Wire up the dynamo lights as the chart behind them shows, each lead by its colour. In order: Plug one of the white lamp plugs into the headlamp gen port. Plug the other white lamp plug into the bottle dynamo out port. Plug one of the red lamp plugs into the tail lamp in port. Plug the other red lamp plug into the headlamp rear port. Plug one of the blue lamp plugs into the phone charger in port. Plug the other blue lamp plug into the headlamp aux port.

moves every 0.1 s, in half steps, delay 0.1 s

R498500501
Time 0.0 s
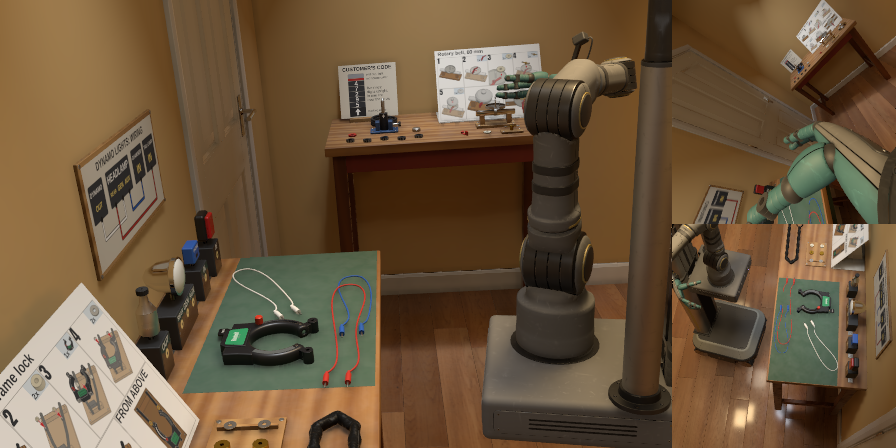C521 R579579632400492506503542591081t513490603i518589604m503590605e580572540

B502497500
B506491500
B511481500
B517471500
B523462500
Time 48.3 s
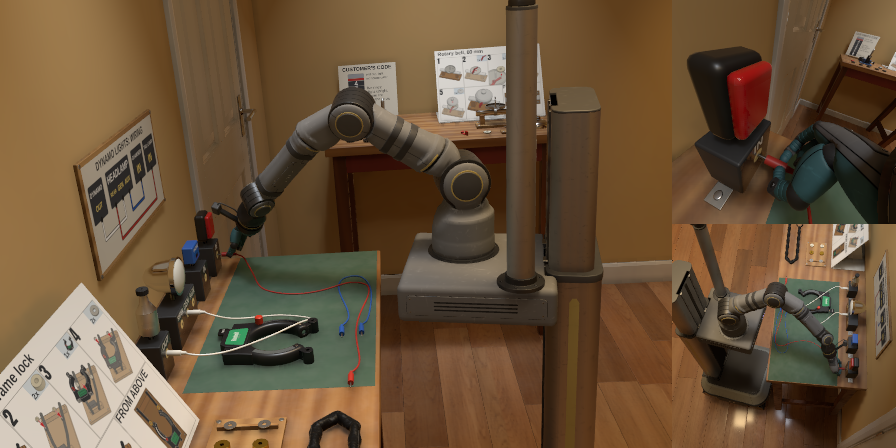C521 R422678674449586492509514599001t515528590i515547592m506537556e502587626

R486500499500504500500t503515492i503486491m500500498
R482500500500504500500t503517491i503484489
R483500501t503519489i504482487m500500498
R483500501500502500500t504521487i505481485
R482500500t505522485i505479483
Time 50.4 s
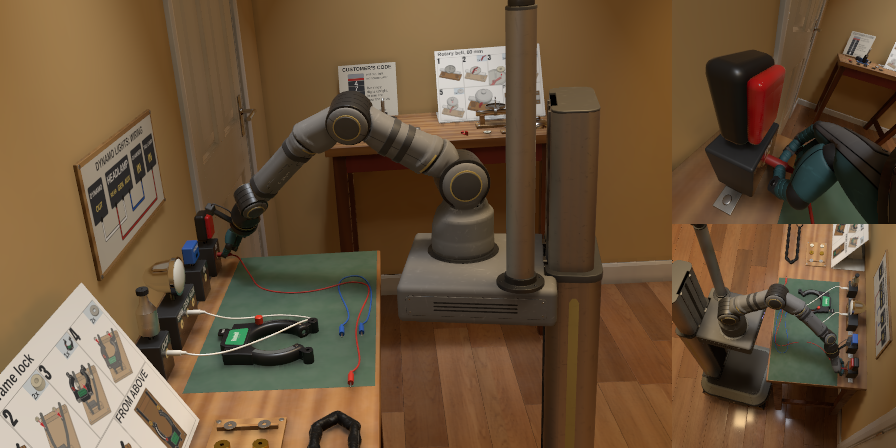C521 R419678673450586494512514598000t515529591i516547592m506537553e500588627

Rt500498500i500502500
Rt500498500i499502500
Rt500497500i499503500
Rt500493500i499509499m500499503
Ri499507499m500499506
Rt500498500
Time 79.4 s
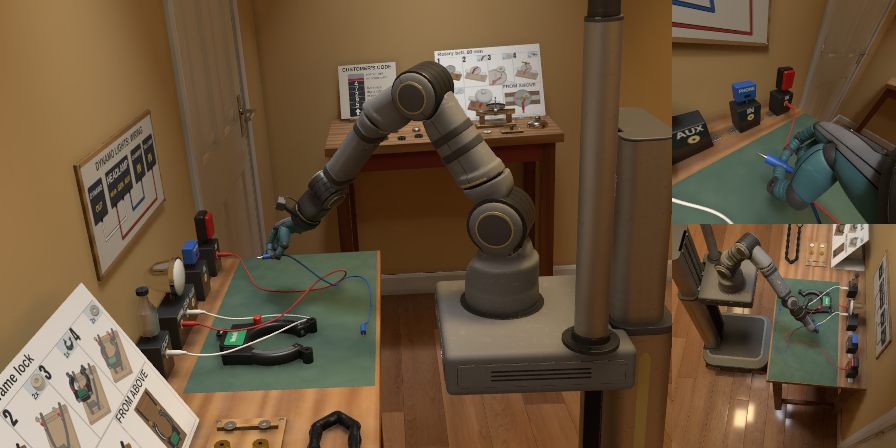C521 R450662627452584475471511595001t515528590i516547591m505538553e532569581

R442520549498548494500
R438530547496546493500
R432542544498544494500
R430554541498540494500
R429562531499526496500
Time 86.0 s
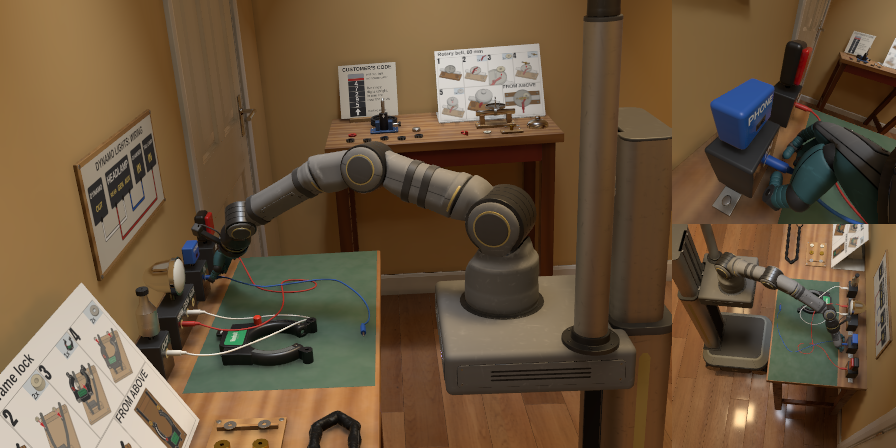C521 R417678641450586493510514598013t515521591i514555592m505538558e508604593

R532462494501492502500t500502500m500499504
R561448485503478500500e555404503
R582444473504464502500
R593454464504456502500m500500501
R590468455501452502500
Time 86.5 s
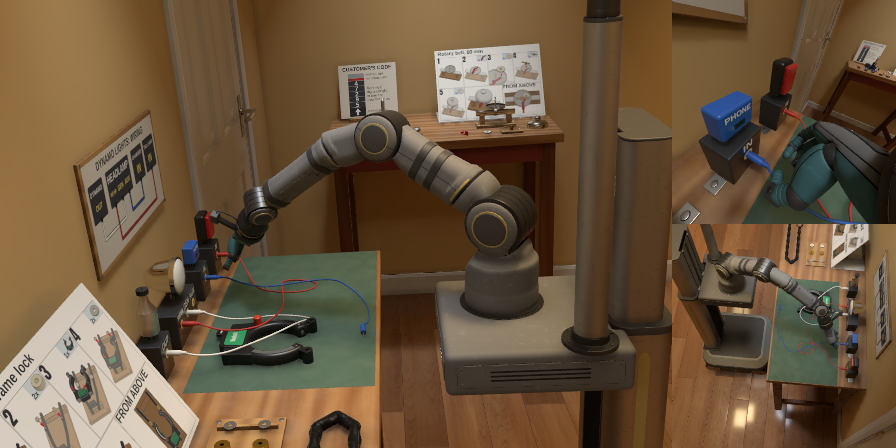C521 R429668638451586486493512599010t515523591i514556592m505537562e519585592

R586480453501452502500
R581486453501452502500
R579490454503452503500
R576494454503452503500
R575496455501452504500e566468513
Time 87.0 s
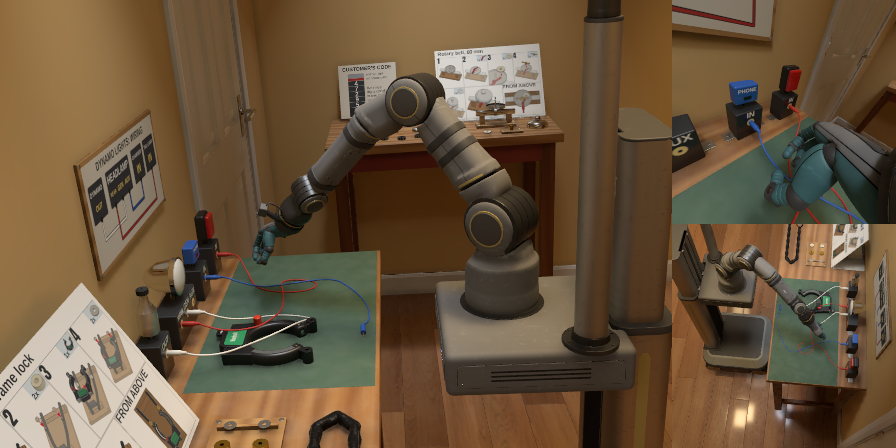C521 R448664628456585472459509591010t515523591i514556592m505537562e533572589

R570498456501452504500
R570500456501452504500
R569502455500452503500
R571502454500452503500
R569504455498452504500
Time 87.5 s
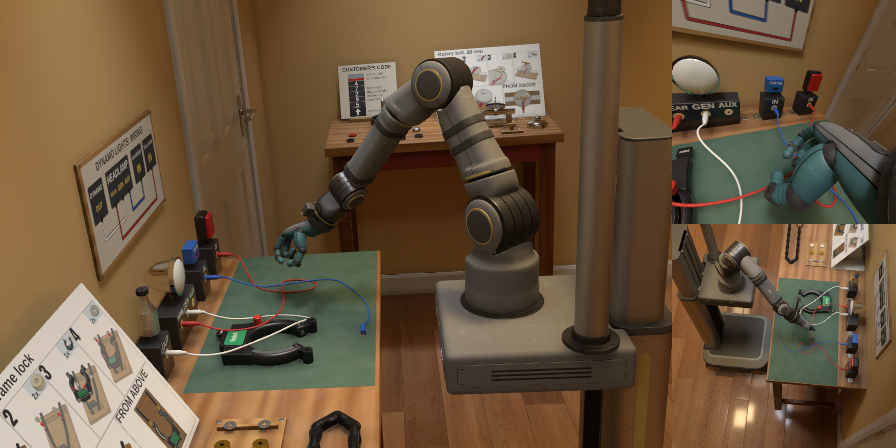C521 R463664618466585459430506571010t515523591i514556592m505537562e544567590

R569506455498450504500
R569506455498450504500
R571508454498452504500
R572512452498452504500
R574516451498452504500
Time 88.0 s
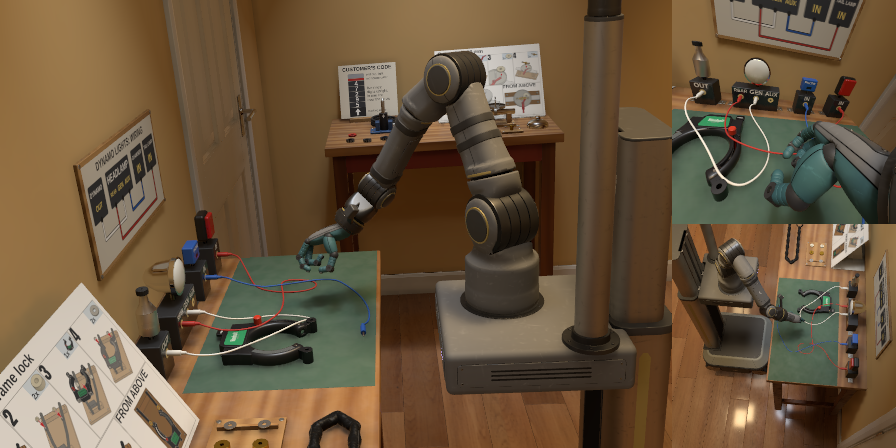C521 R479665608479584449409503542010t515523591i514556592m505537562e549565589

R574522448498452504500
R576530447497452505500
R570542449495454504500
R559552455497460503500
R541554468498470501500e496528548
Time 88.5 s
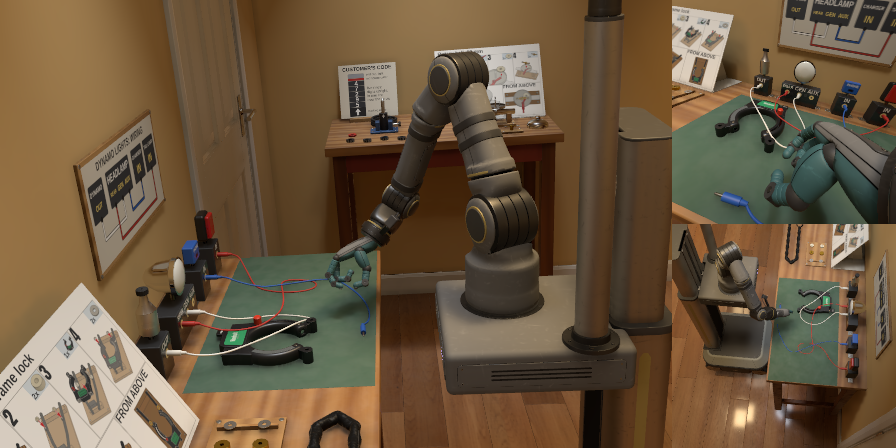C521 R496672597495582443400501509010t515523591i514556592m505537562e549567594

R523546481
R509532489
hold
hold
hold
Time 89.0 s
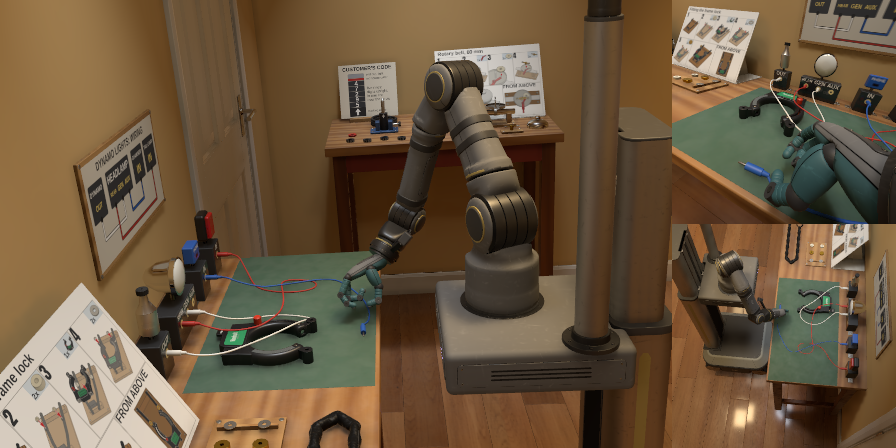C521 R499679594499582443400500502010t515523591i514556592m505537562e549571600

hold
hold
R498500501
R497500503
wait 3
R498504491503496500500
R497510481506492500500
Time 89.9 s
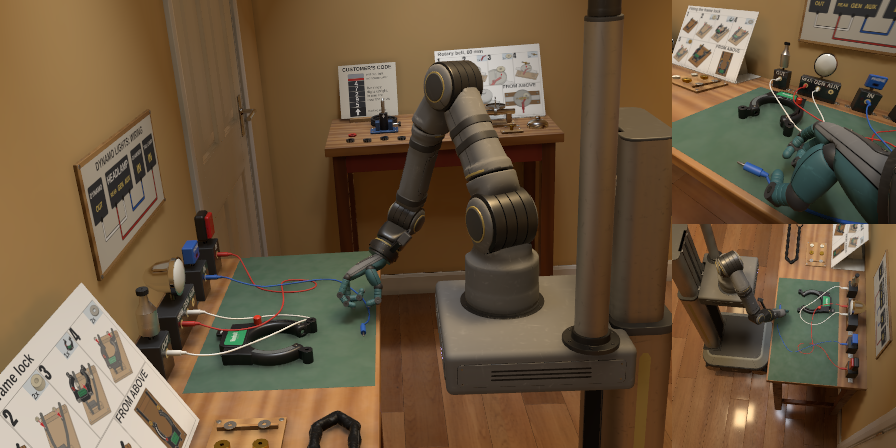C521 R499679594499582443400500502010t515523591i514556592m505537562e548571600

R496522467510488499500
R496530461513486500500
R497534466511488501500
R498534476
R498528486503496500500
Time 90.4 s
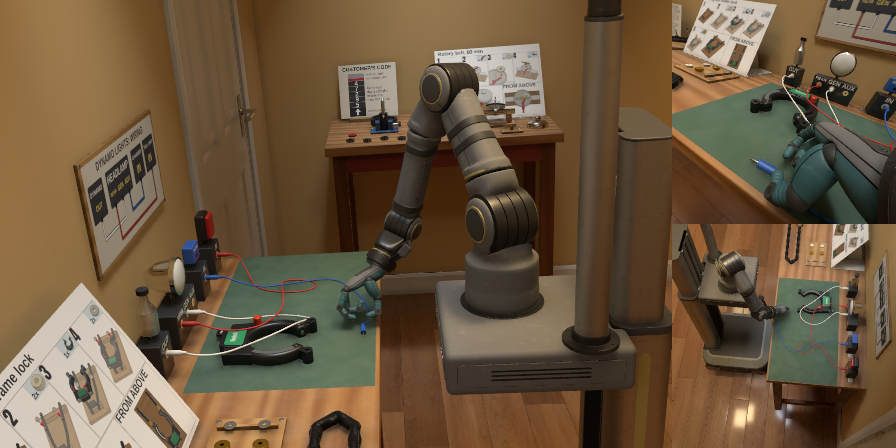C521 R498684588503586449400500494010t515523591i514556592m505537562e546573601

R499520493
hold
hold
hold
Rt500504500i501495500
hold
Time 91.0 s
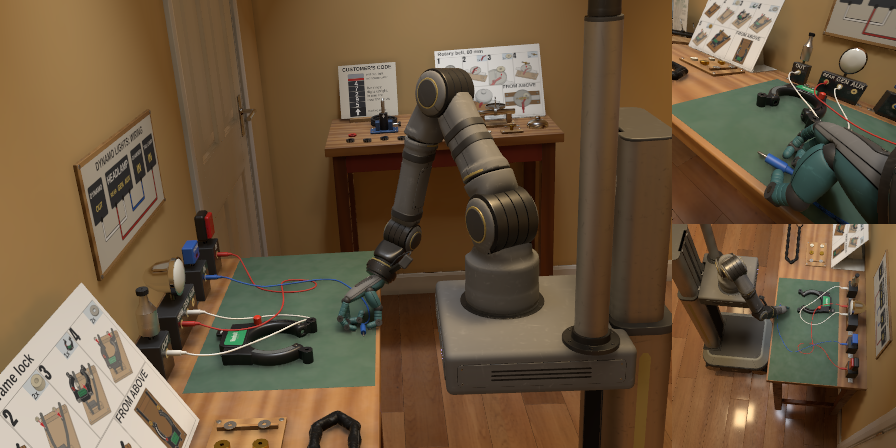C521 R498688586504586450400500493010t515523591i514556592m505537562e545575603

Rt500504500
Ri500495500
Ri500495500
Rt499502500i500495500
Rt499498500i500499500
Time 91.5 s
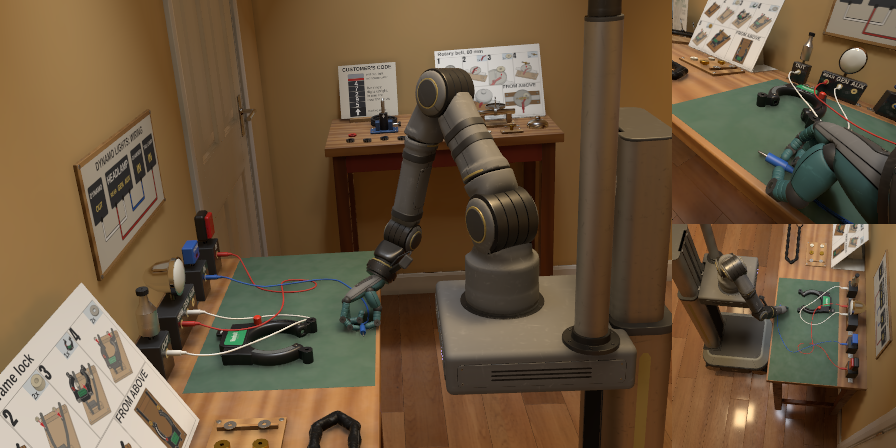C521 R498688587504586450400500493003t515527591i515548592m505537562e545575603

Rt500501499i501498499m500500499
Rt500503497i501496497m500500497
Rt500505497i501495497
R495494504t500504498i500497498m500500497
R491486508t500503500i500497500m500500497
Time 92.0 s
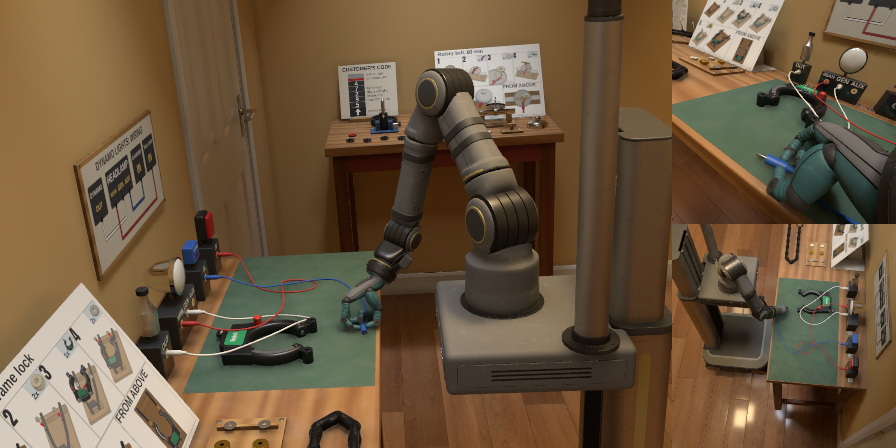C521 R498688587504586450400500493001t515528589i516547591m505537560e545575603

R483466514500504500500t500502500i500498500
R476444521499514498500m500500497
R468428524496526498500t501502499
R461424522493536498500
R457430520493542498500
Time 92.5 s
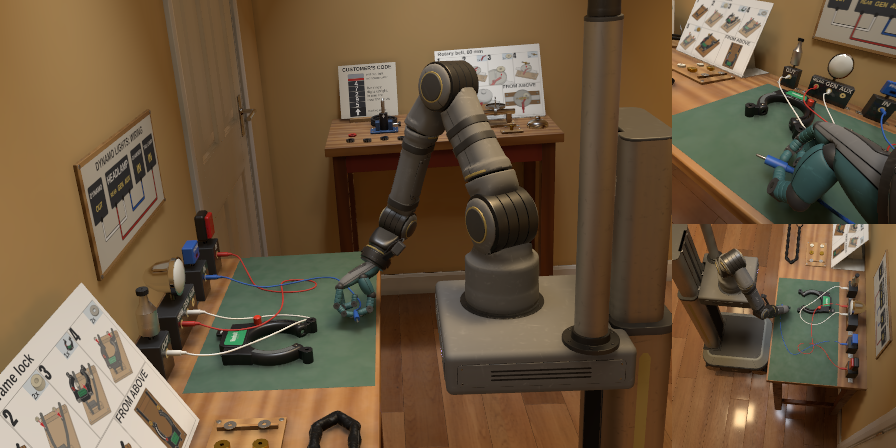C521 R494678590500586449400501502002t515528590i515547592m505537556e548568594

R453438521493546498500i501497498
R450446521494546500500t501503499
R447454521494546500500t501504499i501496498m500501499
R446462519494546500500t500503499i500497498
R443468519496546498500t500502499i500498499
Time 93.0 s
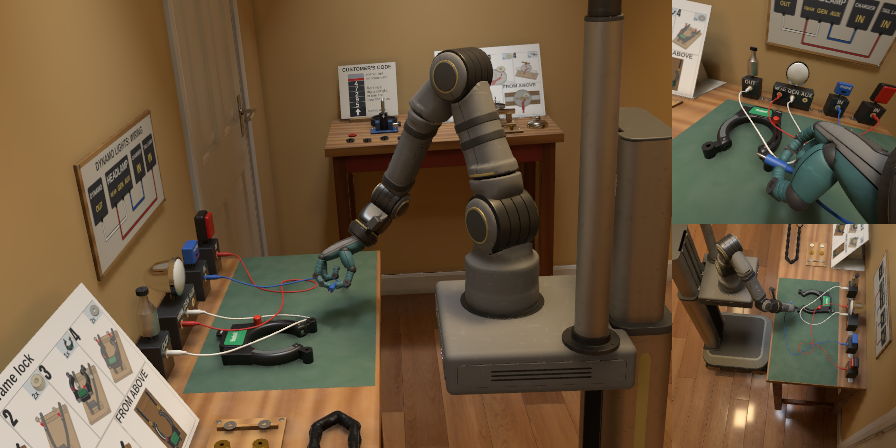C521 R483665595483584448406503535002t515528590i516547591m505537555e550563583

R443474519496546498500
R442480518496546498500m500499501
R442484518496546498500t500503499
R442488518497546500500i500497499
R443492519499546498500t501504499i501496498m500500499
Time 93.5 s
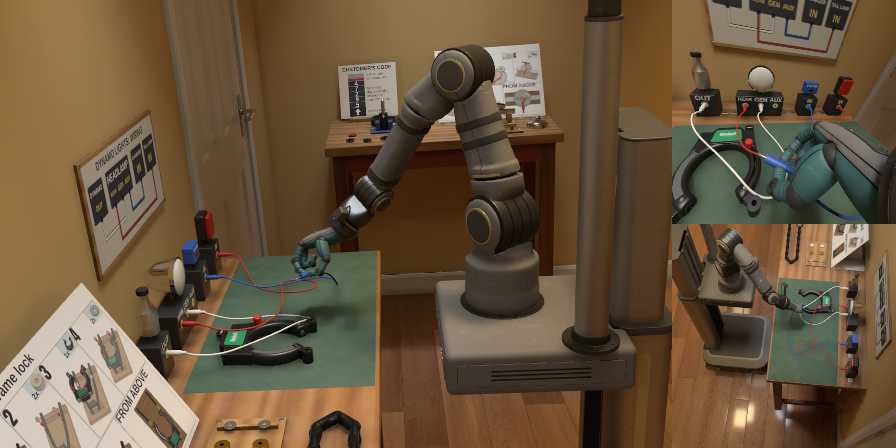C521 R470660599467582453424506565002t515527590i516547592m506537556e549562579

R443494516499548498500m500501498
R445498515499546496500t501505498i501495497
R448500515499542496500t501506498m500501498
R450504516499540496500
R450506516499540496500i501494497
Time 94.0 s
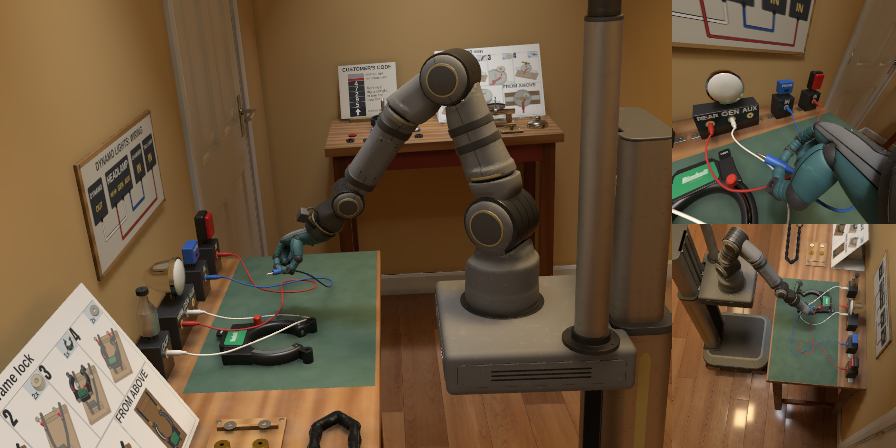C521 R457660602455582465450509586002t515528590i516546591m506538553e541563575

R449508517500540494500
R445510518500542494500
R441512521500544494500
R436518520500546494500
R433524520500546494500
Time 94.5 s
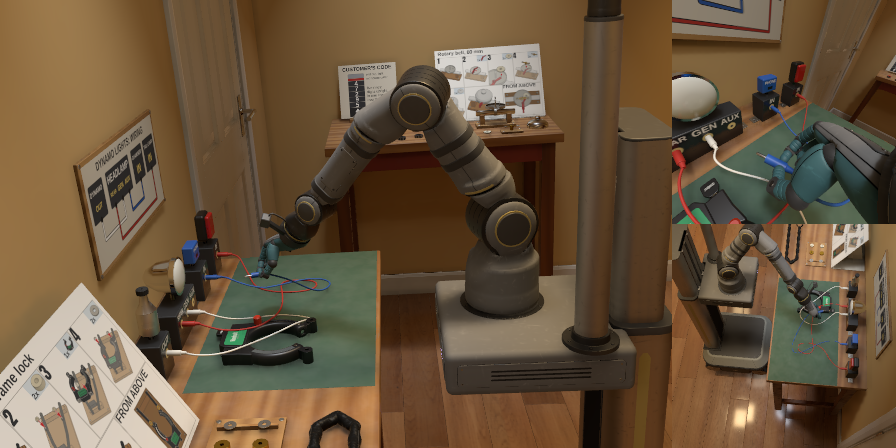C521 R446663606451584478479513597001t515528590i516546591m506538553e524572555

R429536518500546494500
R429546518500544494500
R429556515500532494500
R434560511
R447550511
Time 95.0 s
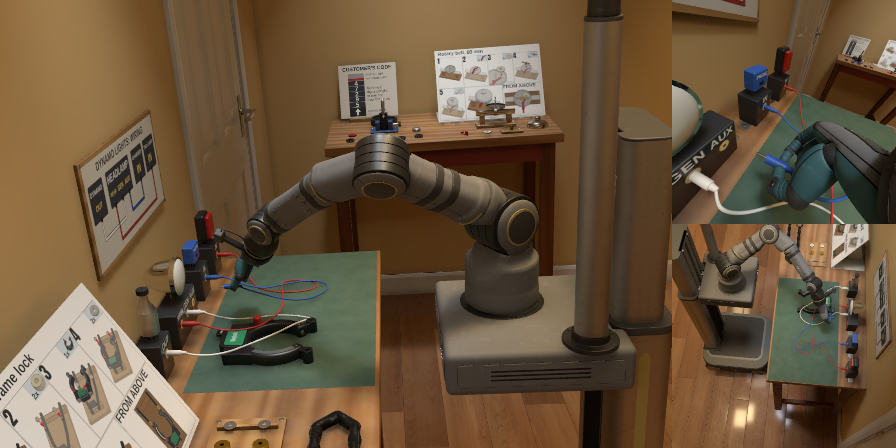C521 R430672609451587493510514599001t515528590i516546591m506538553e507597543

R461534507501502502500
R478516505
R490506503i501495498
Rt500503499i500497499
Rm500500501
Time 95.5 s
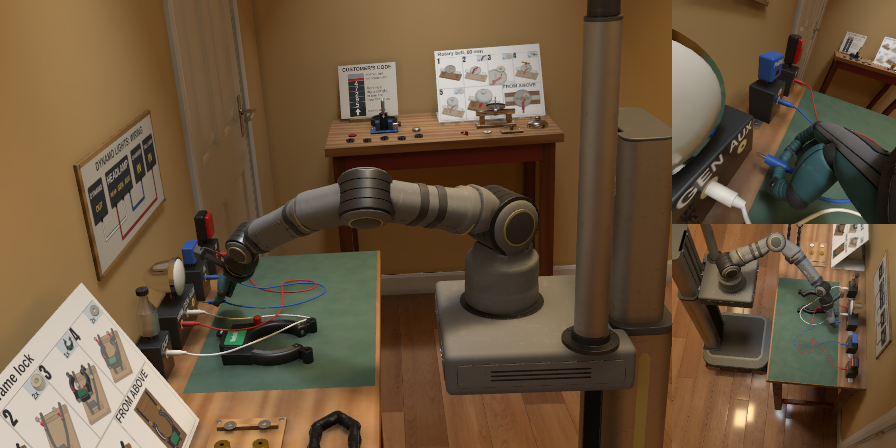C521 R424678610450587494511513598002t515528590i516546592m506538553e504603544

Rm500499502
hold
Rm500499502
hold
R503500500
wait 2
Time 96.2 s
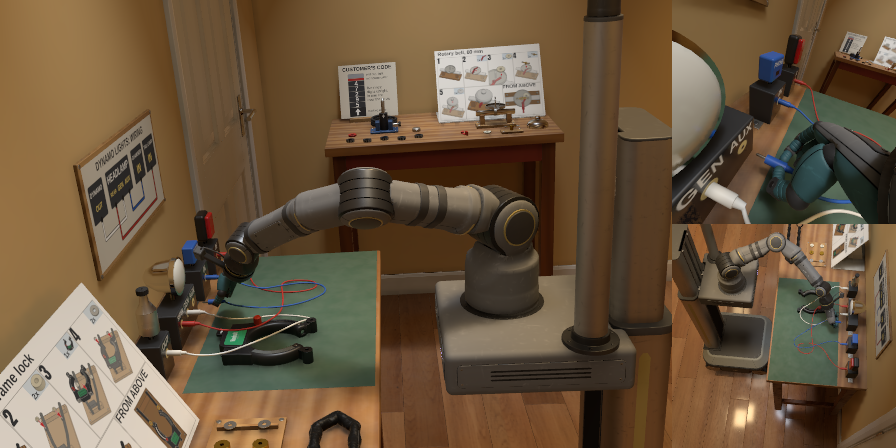C521 R424678610450587494511513598001t515528591i515547592m506537555e504603544

hold
R490498503
R481498505498498501500
R475498505
R477498504
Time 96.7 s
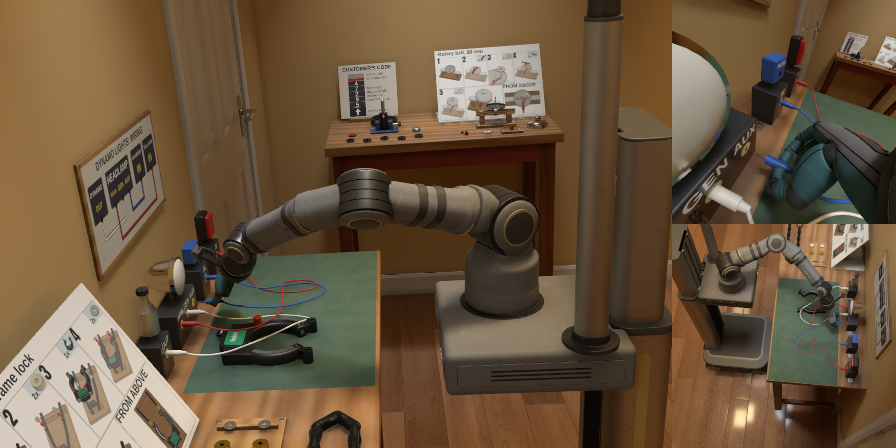C521 R421678611450586493510514599001t515528591i515547592m506537555e503604546

R480498501
R483498501
hold
R495500504
hold
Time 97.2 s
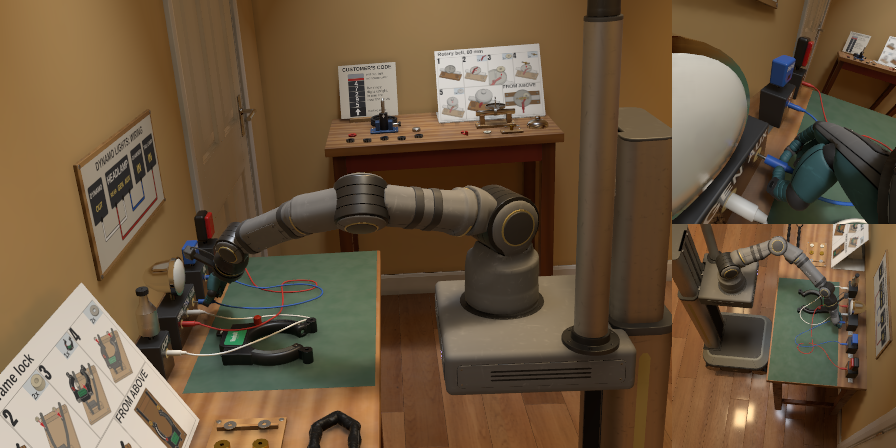C521 R418678611450586493510514598001t515528591i515547592m506537555e502606547

hold
hold
Rt502504499i501496498m500500501
R497500500t502508497i502493496
R492500499500502500500t502511494i502489493m500501500
R489500499500504500500t502512493i502488492m500501498
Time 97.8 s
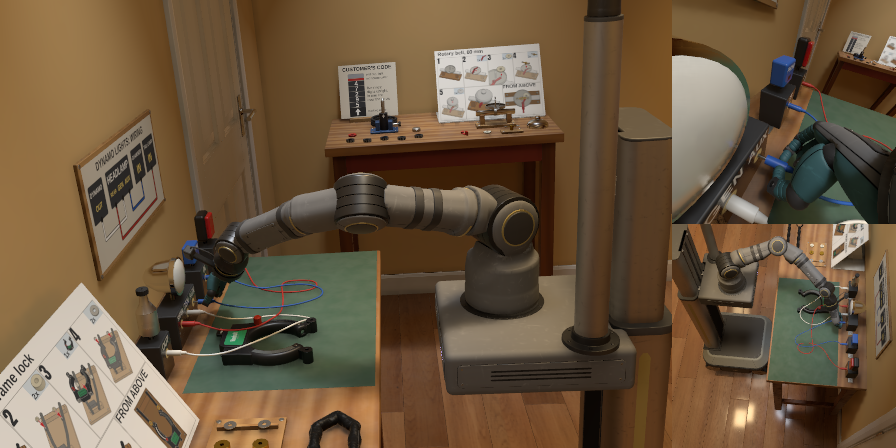C521 R418678611450586493510514598000t515529590i517547592m506537556e502607547

R483500499t503514492i502486490
R480500498500504500500t503516491i502484488m500500498
R482500500t504518489i504482487
R482498500t504520488i504481486m500500499
R480500501500502500500t505522486i505480484
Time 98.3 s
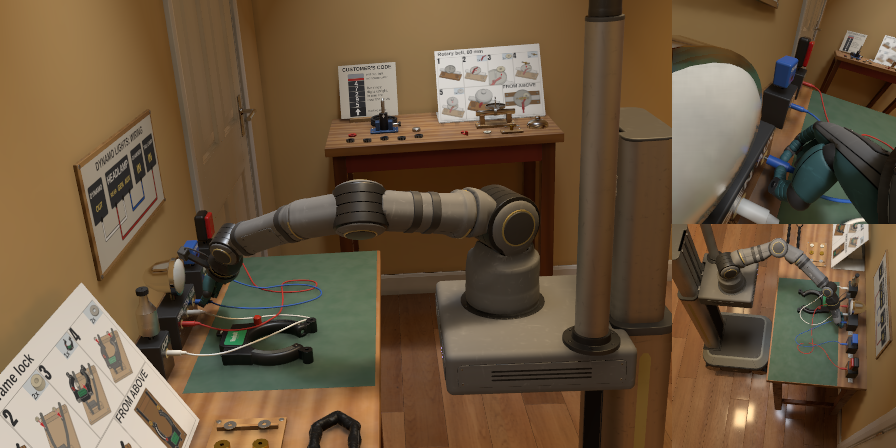C521 R416678611450586494513514598000t514529590i516546591m506537553e501610548

R480500501
Ri505479483
hold
hold
R496500501
R501500502
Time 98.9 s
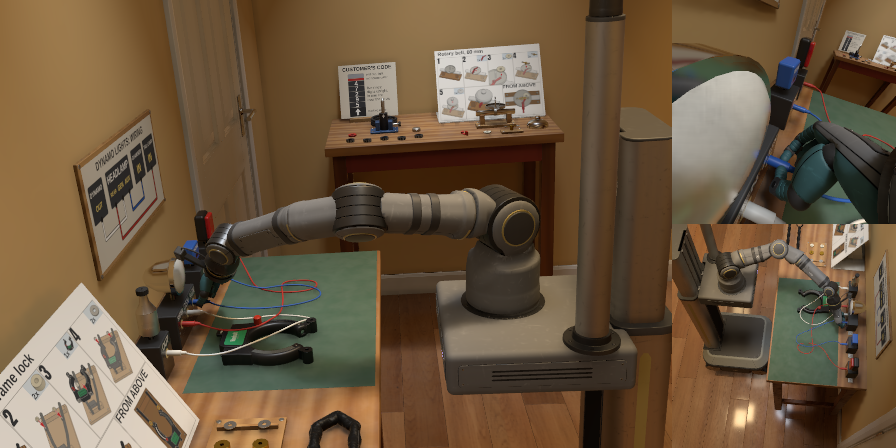C521 R415678611450586495514514598000t513529590i516547592m506538553e501611549

R506500500
R507500502
hold
Rt504519488i504482486m500501499
Ri504483487
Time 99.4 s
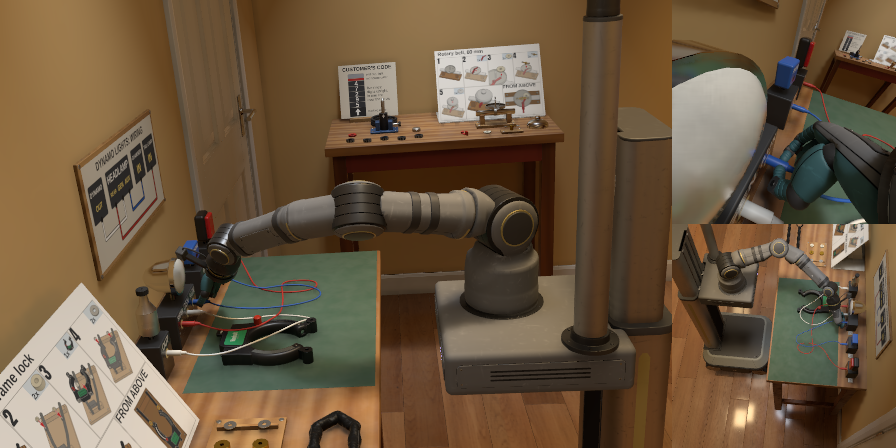C521 R415678611450586495514514598000t515529591i516546592m506538553e501610548

Rt505520487i505481485
Rt505522485i505480483
hold
Rt502514493i503488492
Rt500501499i500499499
R500498503t500499500i500501500
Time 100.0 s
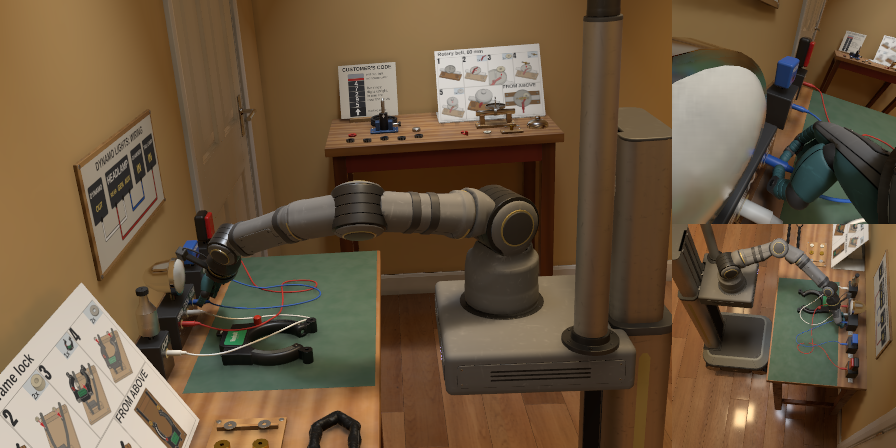C521 R415678611450586495514514598001t516529591i516546592m506538552e501609548

Rt500498500i500502500
Rt500498500i500502500
Rt500498500i500502500
Rt500494500i499508500m500499503
Rt499495500i499507500m500499505
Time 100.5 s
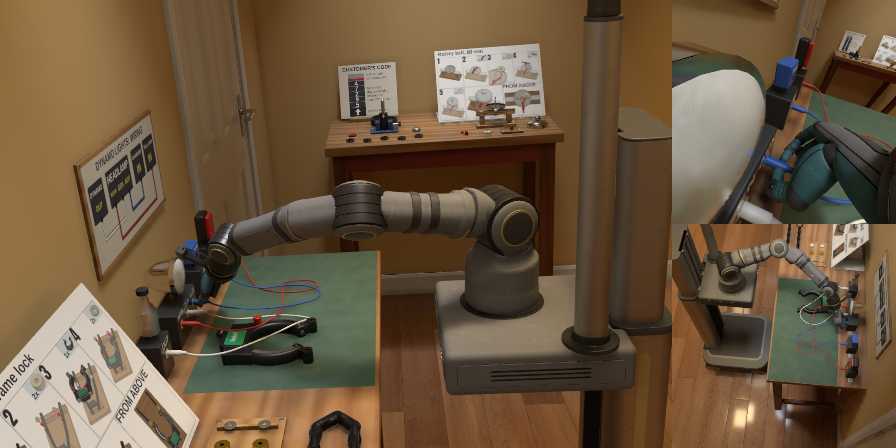C521 R415678611450586495514514598007t515525591i515550592m506538553e501610548

Rt499500500i500503500m500498507
R507490502t499497500i499505500m500499506
R514478501t499492500i499509500m500500505
R535450502501500502500t498486501i498515499
R555426501503500503500t499487503i499514502
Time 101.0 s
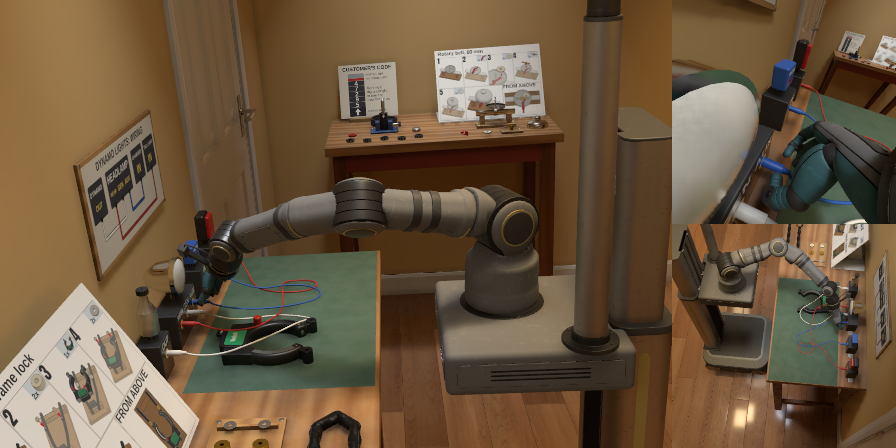C521 R418675611450586495514514598022t514515591i514563592m506537561e502606547

R577412498508500504500t499491502i499509502m500500501
R586410496512500505500
R592414491515502506500
R593418490516502507500
R589426491514502507500
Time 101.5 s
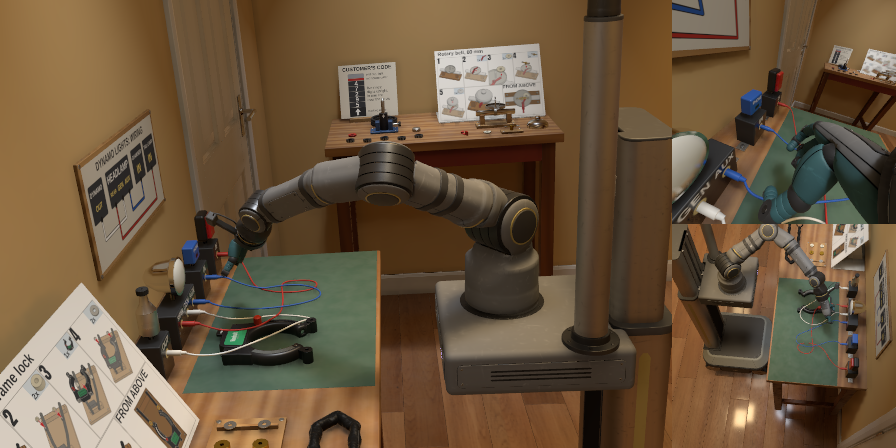C521 R435656610446584502513506599035t513507593i513572594m506537562e516589535

R577436492512500505500
R559452495508500504500
R539468496
R520484499503502500500
R508492501
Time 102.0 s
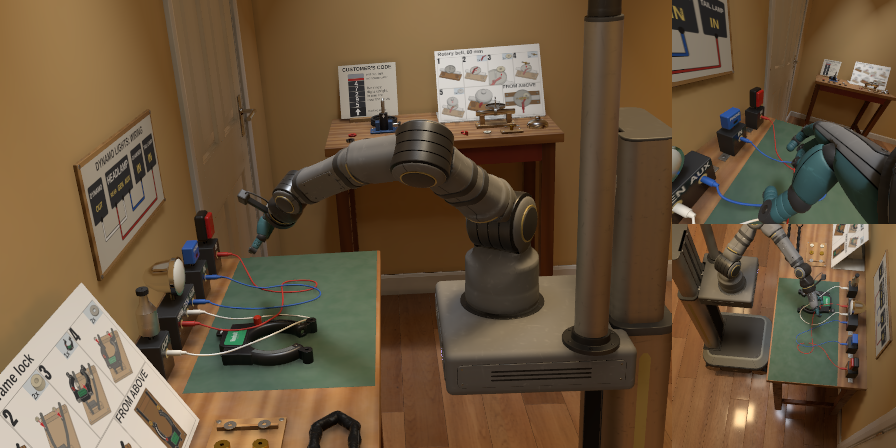C521 R448646609443582507513501599035t513507593i513572594m506537562e527582529

R501498502
hold
hold
hold
hold
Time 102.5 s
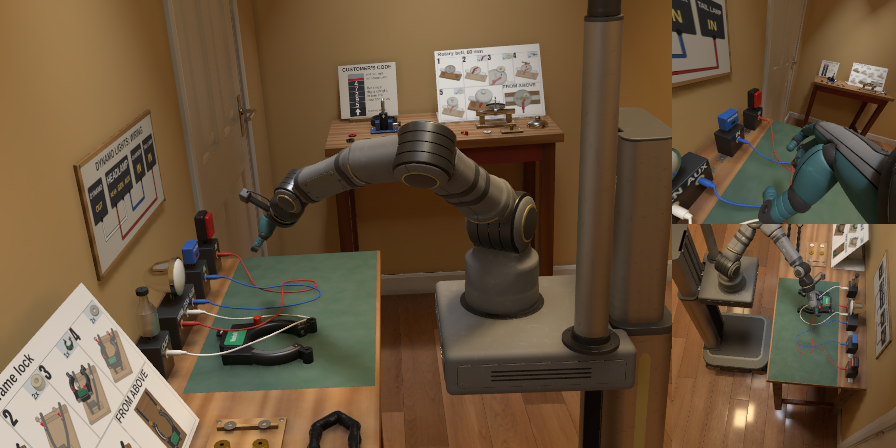C521 R448646609443582508514500599035t513507593i513572594m506537562e527582529

hold
hold
hold
hold
hold
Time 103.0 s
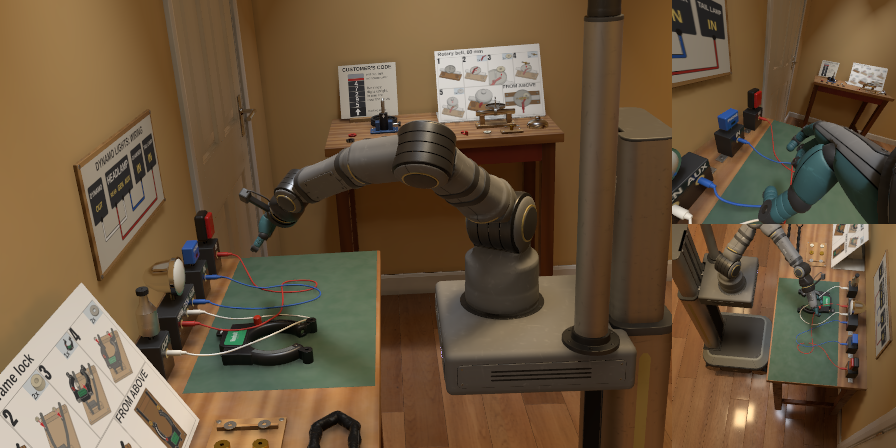C521 R448646609443582508514500599035t513507593i513572594m506537562e527582529

done
